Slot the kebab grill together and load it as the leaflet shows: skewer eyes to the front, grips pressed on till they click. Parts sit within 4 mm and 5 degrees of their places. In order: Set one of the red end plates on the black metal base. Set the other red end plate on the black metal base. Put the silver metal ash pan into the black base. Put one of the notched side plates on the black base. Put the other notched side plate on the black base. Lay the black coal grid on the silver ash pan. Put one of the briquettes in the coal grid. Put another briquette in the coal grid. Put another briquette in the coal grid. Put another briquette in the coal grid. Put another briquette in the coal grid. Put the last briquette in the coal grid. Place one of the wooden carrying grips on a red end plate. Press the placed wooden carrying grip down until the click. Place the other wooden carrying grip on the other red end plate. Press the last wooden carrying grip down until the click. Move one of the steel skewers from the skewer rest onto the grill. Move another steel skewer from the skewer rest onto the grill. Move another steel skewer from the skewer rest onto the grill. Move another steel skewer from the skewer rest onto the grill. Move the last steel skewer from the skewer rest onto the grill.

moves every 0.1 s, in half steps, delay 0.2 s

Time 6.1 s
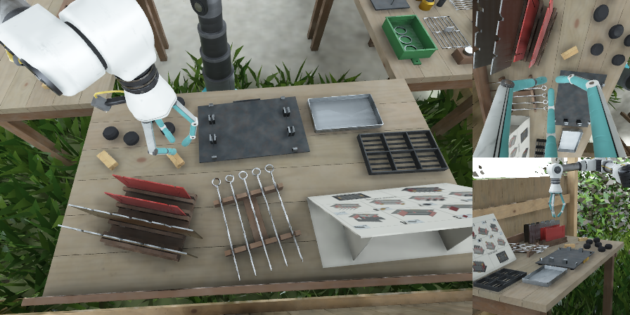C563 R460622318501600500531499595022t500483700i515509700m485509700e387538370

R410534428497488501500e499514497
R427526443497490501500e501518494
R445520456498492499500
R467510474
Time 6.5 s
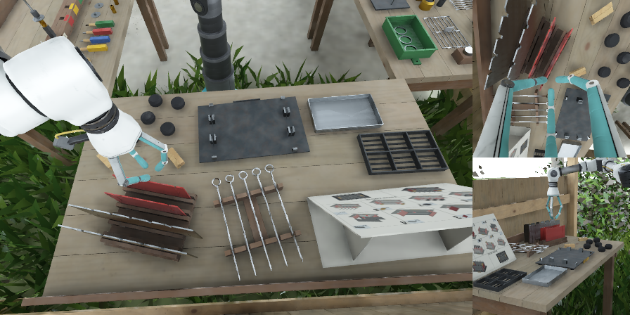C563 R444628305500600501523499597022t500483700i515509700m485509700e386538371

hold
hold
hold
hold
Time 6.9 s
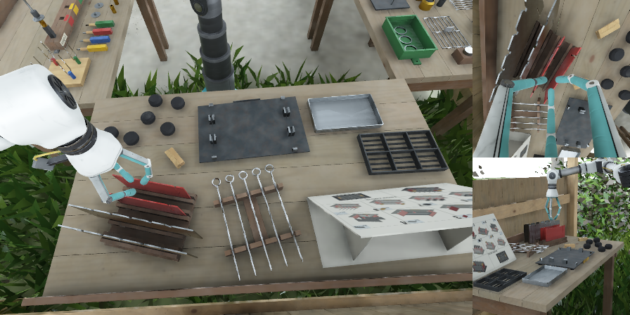C563 R437631299501600500520499598022t500483700i515509700m485509700e385540371

hold
hold
R503498502
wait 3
R501496503
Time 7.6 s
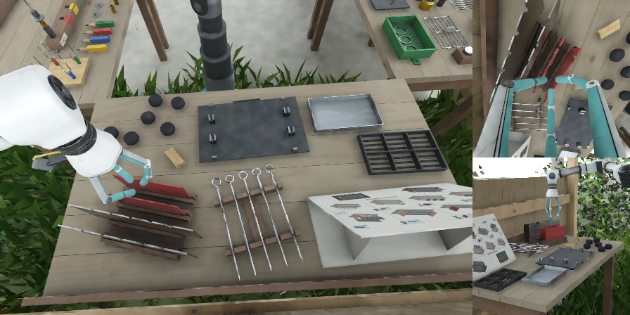C563 R437631299500600500520500598022t500483700i515509700m485509700e385540371

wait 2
R502508517
R505522531
R508540546499500502500
R509554552
R507564544
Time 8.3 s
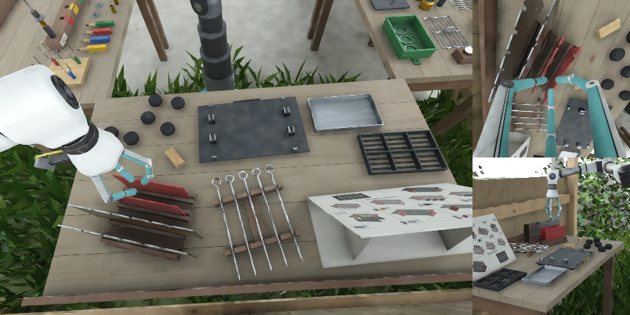C563 R437632300500600500520500598022t500483700i515509700m485509700e385539372

R504568528
R501564514
R501554505e509522484
R501536503
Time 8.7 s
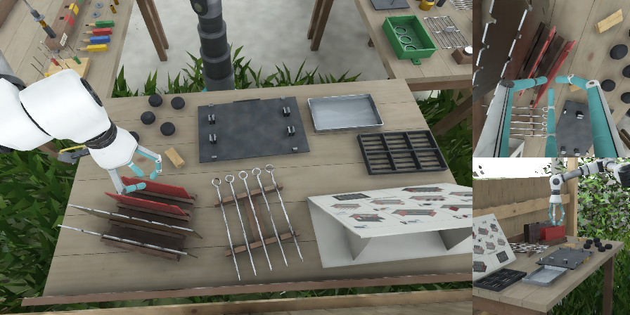C563 R438642307500600500520500598022t500483700i515509700m485509700e384539373

hold
hold
hold
hold
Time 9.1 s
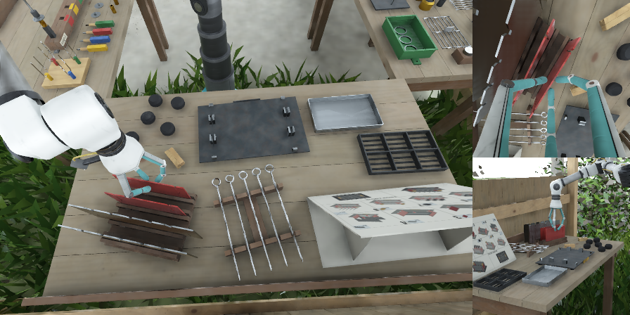C563 R438649307500600500520500598022t500483700i515509700m485509700e385541371

Rt500504500i497499500m503499500
Rt500506500i495497500m505497500
Rt500506500i495497500m505497500
Rt500506500i495497500m505497500
Rt500506500i495497500m505497500
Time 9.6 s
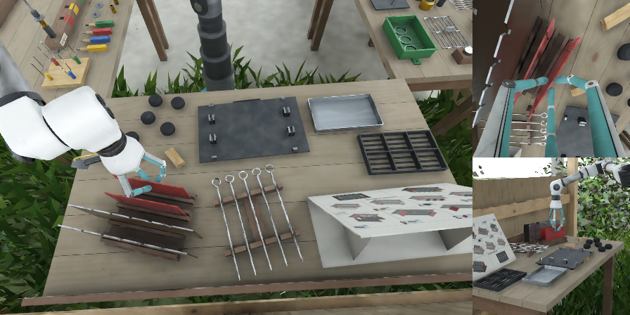C563 R439649307500600500520500598015t500487700i513507700m487507700e385541371

Rt500506500i495497500m505497500
Rt500501499i499499499m506497499
Rt500507497i493495497m507495497
Rt500519491i479487489m520487489
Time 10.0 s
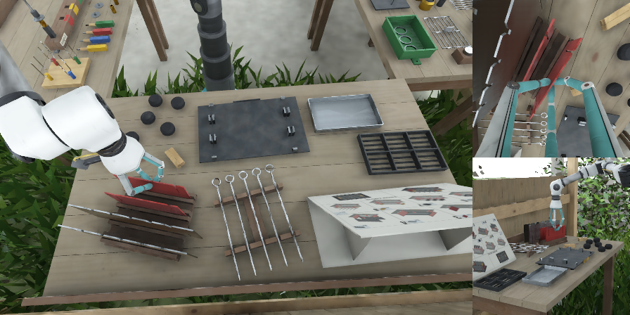C563 R439649307500600500520500598004t500492701i507505700m493505700e385541371

Rt500530486i467480481m531480481
R501494503t500533484i464477478m535477478
R501478503i464478478m534477478
R501458503t500531485m535478477
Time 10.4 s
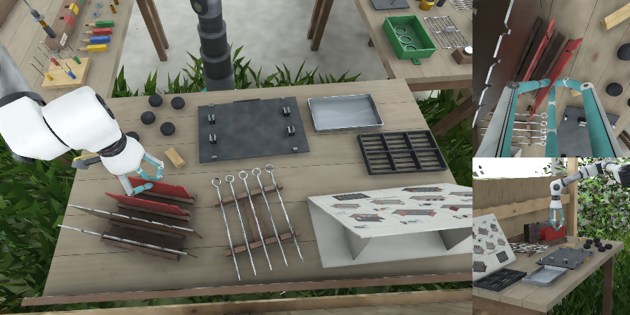C563 R439649307500600500520500598000t500494699i504504699m496504699e385541371

R502432504
R506412506500498500500
R516396512500492500500
R529392522500484500500e495490509
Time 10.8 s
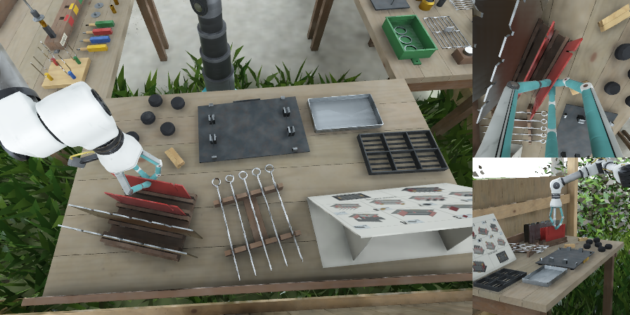C563 R438645307500600500520500598000t500494699i504504699m497504699e384540372

R550402534500474500500
R567416544500466500500
R582436550500458500500
R590454556502454501500
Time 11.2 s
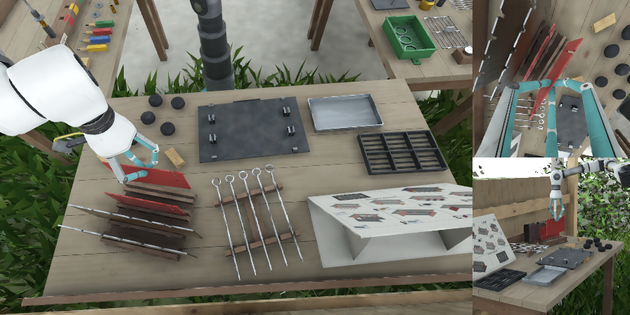C563 R442630309500600500513500599000t500494698i504504699m497504699e383537375

R594470560502450501500
R596482561500450500500e530520464
R596490561500450500500
R596496561500450500500
